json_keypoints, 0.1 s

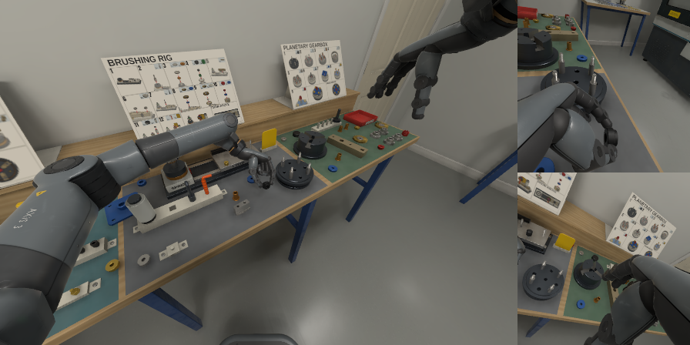R 510 -291 1209, 0 0 -100, 99 17 0, 96, tips 17 -13 122, 29 106 123, 6 107 125, -18 107 121. L 552 -22 920, -66 -25 -71, -48 87 13, 11, tips 16 -27 123, 25 -64 124, 6 -44 64, -13 -41 57. Base. Head 0 42. Camera 134 0 1342, 74 0 -67, 0 -100 0
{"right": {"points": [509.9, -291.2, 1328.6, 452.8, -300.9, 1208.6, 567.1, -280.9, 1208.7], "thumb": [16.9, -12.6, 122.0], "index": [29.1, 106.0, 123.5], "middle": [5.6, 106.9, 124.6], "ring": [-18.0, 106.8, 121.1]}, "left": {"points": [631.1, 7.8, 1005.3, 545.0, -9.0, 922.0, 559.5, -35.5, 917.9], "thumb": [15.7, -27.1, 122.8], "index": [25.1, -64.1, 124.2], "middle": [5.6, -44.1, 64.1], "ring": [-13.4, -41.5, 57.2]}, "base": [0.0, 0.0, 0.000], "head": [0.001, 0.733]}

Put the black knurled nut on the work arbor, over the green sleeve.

{"right": {"points": [510.0, -291.1, 1328.9, 452.9, -300.8, 1208.8, 567.2, -280.8, 1208.9]}, "left": {"points": [630.3, 7.9, 1014.2, 546.6, -13.4, 930.2, 556.1, -30.8, 927.6], "thumb": [18.7, -40.9, 119.3], "index": [24.2, -51.0, 119.8], "middle": [5.6, -45.1, 63.4], "ring": [-13.3, -42.0, 56.6]}, "head": [0.003, 0.733]}
